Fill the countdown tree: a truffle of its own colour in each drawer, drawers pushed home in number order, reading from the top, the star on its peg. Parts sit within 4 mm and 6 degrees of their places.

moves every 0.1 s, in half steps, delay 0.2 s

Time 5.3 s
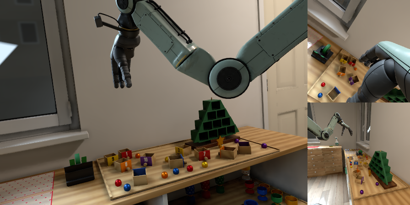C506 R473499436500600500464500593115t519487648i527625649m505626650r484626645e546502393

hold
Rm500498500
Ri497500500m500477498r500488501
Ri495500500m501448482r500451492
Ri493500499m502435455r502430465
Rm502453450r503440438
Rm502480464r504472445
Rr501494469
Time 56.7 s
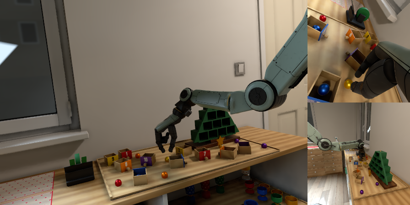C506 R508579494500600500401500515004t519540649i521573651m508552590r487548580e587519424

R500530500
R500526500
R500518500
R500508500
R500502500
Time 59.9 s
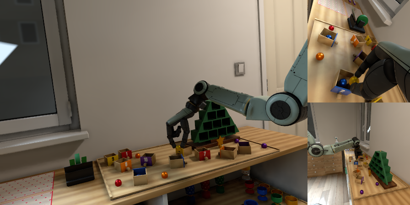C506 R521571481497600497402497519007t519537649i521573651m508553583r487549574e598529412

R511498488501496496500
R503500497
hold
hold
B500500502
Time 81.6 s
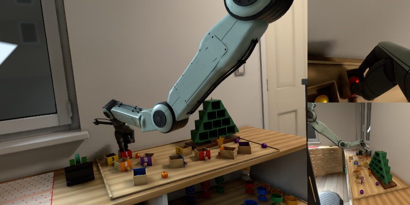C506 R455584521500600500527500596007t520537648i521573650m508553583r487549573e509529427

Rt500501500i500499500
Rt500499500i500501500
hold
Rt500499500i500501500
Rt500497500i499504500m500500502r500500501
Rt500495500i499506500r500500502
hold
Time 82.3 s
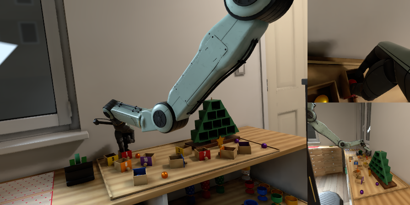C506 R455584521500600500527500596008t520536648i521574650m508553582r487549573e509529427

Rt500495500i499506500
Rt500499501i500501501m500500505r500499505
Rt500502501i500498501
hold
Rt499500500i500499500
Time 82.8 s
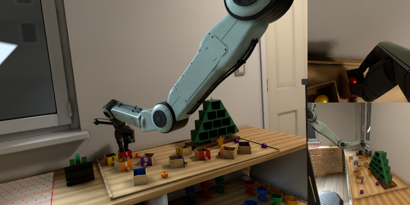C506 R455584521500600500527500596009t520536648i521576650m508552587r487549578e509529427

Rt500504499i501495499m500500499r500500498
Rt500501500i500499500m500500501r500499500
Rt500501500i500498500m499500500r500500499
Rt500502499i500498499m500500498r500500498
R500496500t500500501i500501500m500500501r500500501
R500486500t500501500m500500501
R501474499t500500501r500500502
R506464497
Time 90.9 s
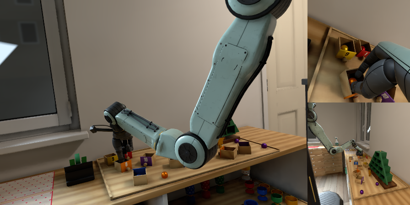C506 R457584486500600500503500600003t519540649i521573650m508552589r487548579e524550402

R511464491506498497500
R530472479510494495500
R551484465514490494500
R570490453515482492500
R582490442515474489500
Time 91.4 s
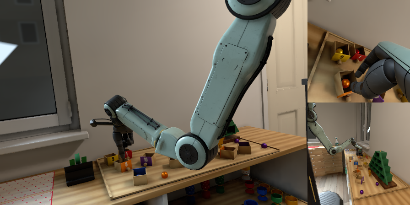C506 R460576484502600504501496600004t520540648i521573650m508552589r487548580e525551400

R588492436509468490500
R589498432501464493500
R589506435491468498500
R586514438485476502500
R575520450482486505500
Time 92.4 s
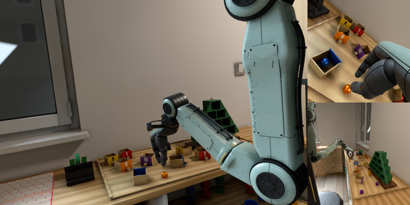C506 R500578455500600503463498593004t520540648i521573650m508552589r487548580e563560367

hold
hold
R500510500t500498500i500502500
R500522500t500495500i499505500
R500530500t500493500i499507500
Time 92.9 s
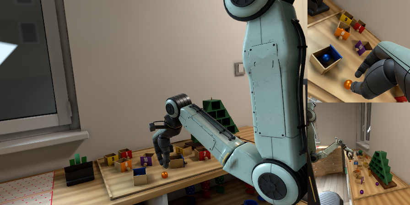C506 R501579454500600500464500593004t520540648i521573650m508552589r487548580e563560367

R501532499
R501526499
R500518500
R500510500
hold
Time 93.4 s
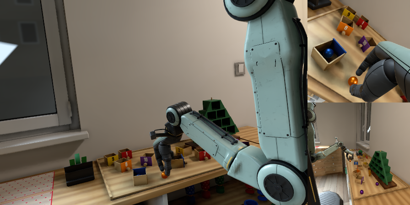C506 R502587454500600500464500593014t519533648i520579650m508552589r487548580e566560364

hold
hold
Rt500504500i501496500
Rt500505500i501494500
Rt500505500
Rt500504500i500494500
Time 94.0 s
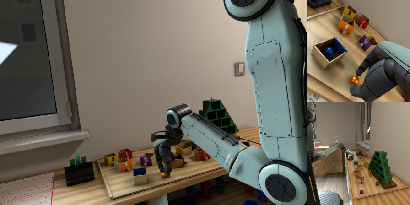C506 R502588454500600500464500593012t519534648i521578650m508552589r487548580e566560364

Rt500499500i500498499
Rt500502499i500496498m500500498r500500497
R500496500t500503499m500500496r500500496
R500486500t501506499i501496500
R503476503m500500496r500500497
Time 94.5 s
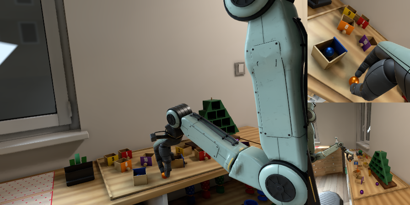C506 R502588454500600500464500593007t519536649i521573650m508552588r487548579e566560364

R512468505501502501500m500500497r500501497
R532466513502506504500t500503499
R556470521500508508500m500500498r500501498
R572474528501510511500
R578476530502512510500
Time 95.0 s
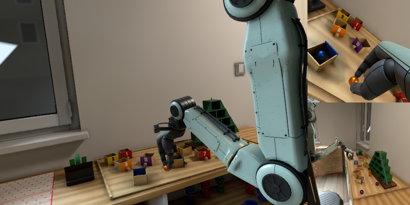C506 R506580456497600501467499594006t520537648i522573651m508552583r487549574e565560364

R581478530500512508500
R581478530500510508500
R581478530500510508500
R585480534502512507500
R593486541500512503500
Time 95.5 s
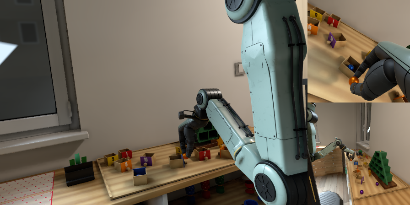C506 R528574465487599502476495597006t519537648i522573651m508552582r487550573e561560361

R598492546500512497500
R600500550500508492500
R599508552498504487500
R597514553497500486500
R592514551498500485500
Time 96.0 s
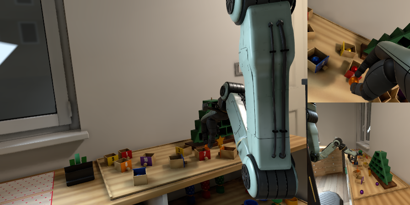C506 R554571477487599503485495599006t519537648i522573651m508552582r487550573e558560371

R577514543499498486500
R560514533498498487500
R541512524498498490500
R523510513498498493500
R509506505
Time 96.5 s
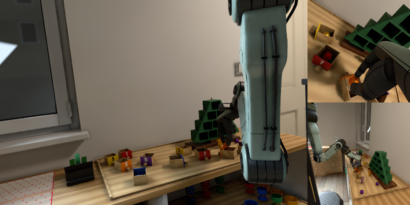C506 R576575488498600500484499599006t519537648i522573651m508552582r487550573e563559387

hold
hold
R497510500
R496520502t501504500
R499526501
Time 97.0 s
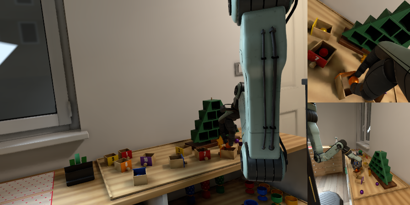C506 R578577490500600500483500599006t519537648i522573651m508552582r487550573e564559389

R500526500
R500520500
R499516499
hold
R500502500
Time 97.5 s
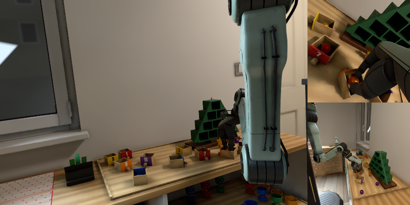C506 R578583490500600500483500599006t520537649i522573651m508552582r487550573e563559386

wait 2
Rt501502499i500498499
Rt500499500i500499500
Ri500501500
Ri500501500
Rt500499500i500502500
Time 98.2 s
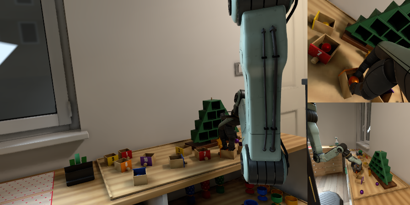C506 R578584490500600500483500599007t520537649i521573651m508552582r487550573e563560386

Rt500498500i500504500m500500502r500500501
Rt500495500i499506500m500500503r500499503
Rt500495500i499506500m500499504r500499505
Rt499494500i498506500m500499504
Rt499493500i498507500m500500503r500500503
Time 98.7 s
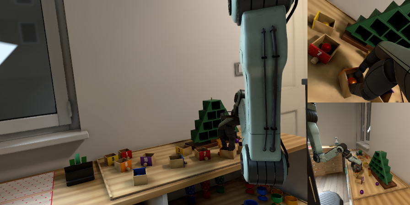C506 R578584490500600500483500599009t520535649i522575650m508552584r487549574e563560386

Ri498508500m500501502r500500502
Rt499492501i498509501m500501502
Rt499491501i498509501
Rt499494501i498508501
Rt500500501i500502501
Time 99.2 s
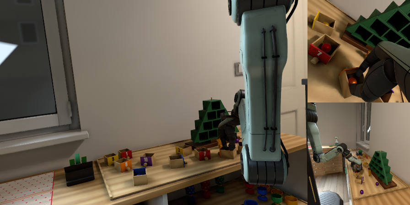C506 R578584490500600500483500599010t520535648i521576649m508552588r487549579e563560386

Rt500501501i500501501
Rt500502501i500500501
Rt500503501i500498501
hold
Rt500501500i500501500
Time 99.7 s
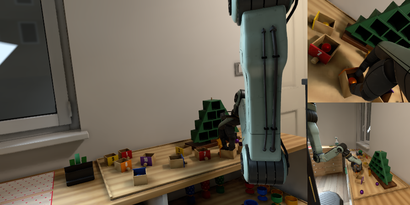C506 R578584490500600500483500599009t520536648i521577650m508552589r487549579e563560386

Rt500505499i500496499m500500498r500500499
R500498500t500501500i500499500m499500500r500500501
R500486500t500501500i500499500r500500501
R501472501t500503499i500498499m500500499r500500498
R509466502501502501500t500499500i500499500m500500501r500499500
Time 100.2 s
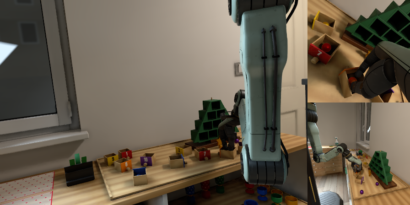C506 R578584490500600500483500599003t520541648i521573650m508553588r487549579e563560386

R520464505500502503500r500500501
R547472513497500506500r500500501
R576482520496500507500
R600488526498504509500
R616492530498512509500
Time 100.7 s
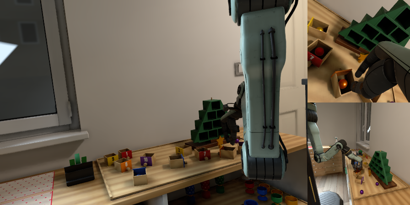C506 R583575491498600500483500599003t520540649i521573650m508552590r487548580e566558392

R619498533496524504500
R615506534497534497500
R602516536500534492500
R585520534502528489500
R561520525504518487500
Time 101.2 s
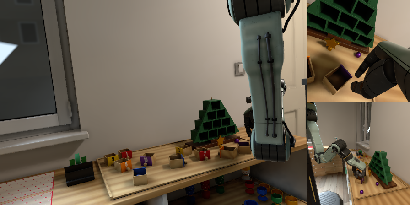C506 R613574500492600498500502600004t520540649i521573650m508552590r487548580e580553405

R536518517504510490500
R515514508501506493500
R503506503501502496500
hold
hold
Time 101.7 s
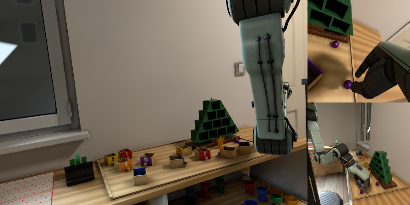C506 R629579506499600500516501599004t520540649i521573650m508552590r487548580e584551409

R497512500t500498500i500501500
R497522500t500495500i500505500
R499528499t500493500i499507500
R500528500t500494500
R500526500
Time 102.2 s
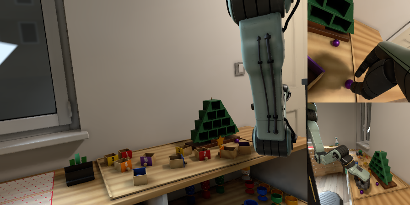C506 R628582506500600500515500599006t520538649i521574650m508552590r487548580e583551408

R499520499
R499510499
hold
R500500500
hold
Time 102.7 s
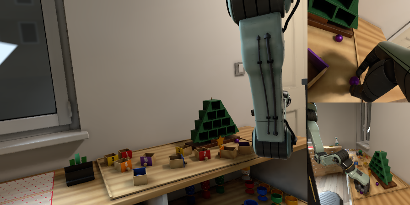C506 R628588506500600500515500599015t519532649i520580650m508553590r487548580e582552406

Rt500503500i500499500
Rt500506500i500496500
Ri500496500
Rt500505500i500495500
Rt500504500i501495500
Rt500501500i500499500
Rt500503499i500497499m500500498r500500498
Rm500500496r500500497
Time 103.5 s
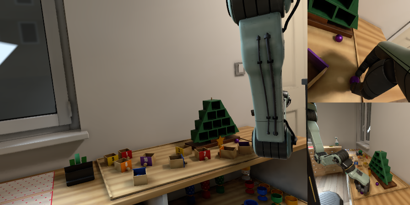C506 R628588506500600500515500599007t520538649i521575651m508552590r487548580e582552406

Rt500505499i501495499r500500496
Rm500500496r500500497
Rm500500496r500501497
hold
hold
hold
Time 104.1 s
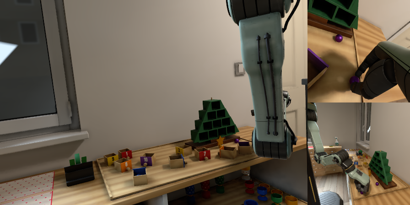C506 R628588506500600500515500599006t520539649i521575650m508553584r487549575e582552406

R501498501
R501490501
R500480500
R493468496501506499500
R480458492501516501500
R457454485501530501500
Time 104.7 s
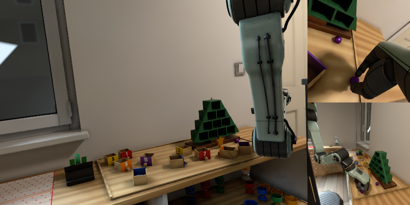C506 R628585506500600500516500599006t519539649i521575650m508553583r487549574e582552407

R438454482501542501500
R428460484500552503500
R429468486500556503500
R436482487499556501500
R446496488497556500500
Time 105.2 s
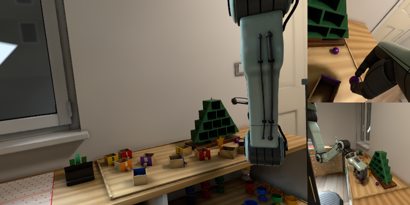C506 R614573502499600502551499586006t519539649i521575650m508553583r487549574e573555403

R457510491496550499500
R467520492496542499500
R478522494496530499500
R490518496499518499500t501505499r500500499
R496510499500510500500
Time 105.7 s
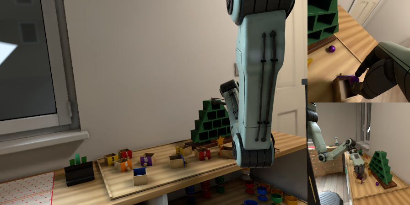C506 R602574499500600501584499554006t519539649i521575650m508553583r487549574e565556403

R499504499
hold
hold
R500510500
R497522500499498501500
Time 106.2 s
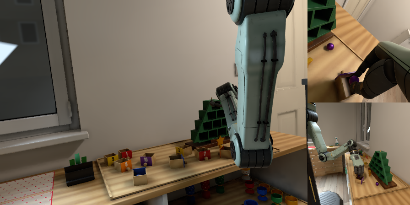C506 R601576498501600500587499548006t520539649i521575650m508553583r487549573e564556403

R497526500
R500526500
R501522499
R501516499
R500508500
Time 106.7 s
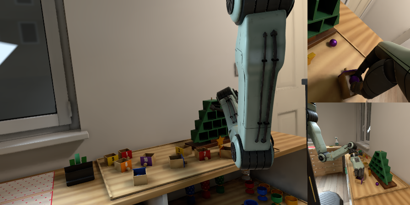C506 R600582499500600500587500549006t520539649i521575650m508553583r487549573e563556401

hold
hold
Rt501503499i500497499
Rt500501500i500499500
Rt500499500i500501500
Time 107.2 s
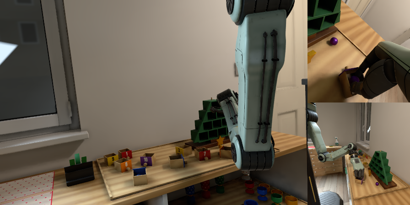C506 R601584499500600500587500549006t520539649i521575650m508553583r487549573e563557400

hold
Rt500499500i500501500
Rt500498500i500502500m500500501r500500501
Rt500495500i499505500m500500503r500499503
Rt500494500i499505500r500499505
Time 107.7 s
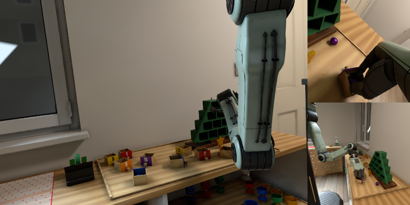C506 R601584499500600500587500549007t520538649i521576650m508553583r487549573e563557400

Ri499505500m500500503r500499505
Rt499494500i498506500m500500503
Rt499500500i499501500m500500504r500500502
Rt500503501i500498501
Rt500502501
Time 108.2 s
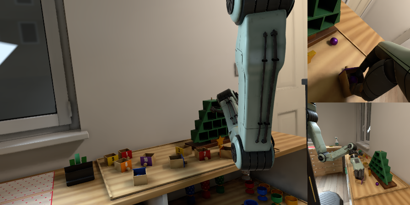C506 R601584499500600500587500549009t520536648i521577649m508553587r487548579e563557400

Rt500503500i501496500
Rt500504499i501496499m500500499r500500499
Rt500504499i500496499m500500496r500501497
R499498499t499500500i500499500m500499500r500500501
R499486499t500501500i500498500m500500499r500500499
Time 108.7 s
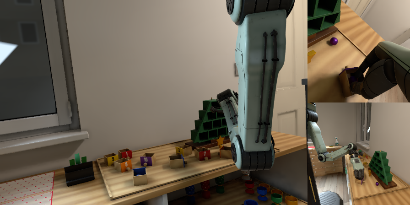C506 R601584499500600500587500549003t520540648i522573650m508553589r487548579e563557400

R500472500t500501500m500500498r500500498
R500462508501502499500t500499500i500501500m500500501r500500501
R501462520506504500500
R502470545511498502500m500500503
R506484570516490506500
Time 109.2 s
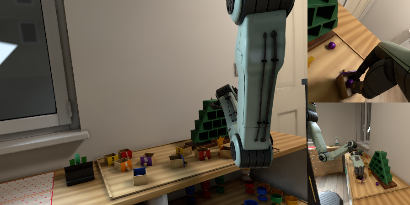C506 R600577500501600501588499548001t520541648i522571650m508552588r487548578e563556402

R517498591519474512500
R529510602521460516500
R530514598518460513500
R522516582513466512500
R514518559508474510500
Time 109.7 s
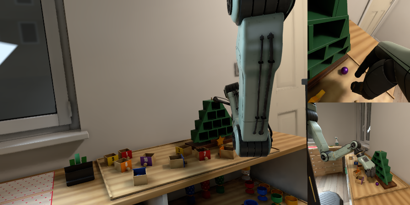C506 R604576523489598514575499566003t519540648i522573650m508552590r487548580e569552412

R509516532506484505500
R503510514
R500504503503498500500
R500500500
hold
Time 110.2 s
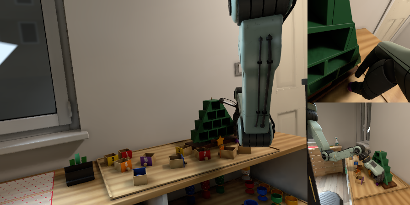C506 R607579534480597516563500578003t519540648i522573650m508552590r487548580e575547420

R501502499t500497500i499503500
R501512499t500493500i499507500
R499522499t500493500i499507500
R499528499499500501500
R500530500
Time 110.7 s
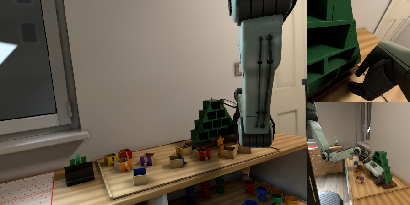C506 R607581534480597517563499578010t519536648i521577650m508552590r487548580e575548420

R501526499
R501520499
R500510500
hold
hold
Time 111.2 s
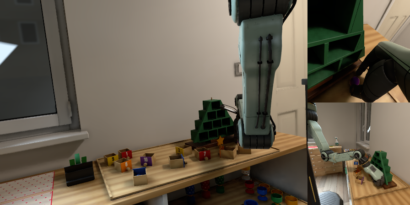C506 R607588534480597516563500578014t519533648i521580650m508552590r487548580e575548418

hold
R500498500t500502500i500498500
Rt500504500i500496500
hold
R500498500t500503500i500496500
Rt500503500i500496500
Ri500496500
Rt500499500i500501500
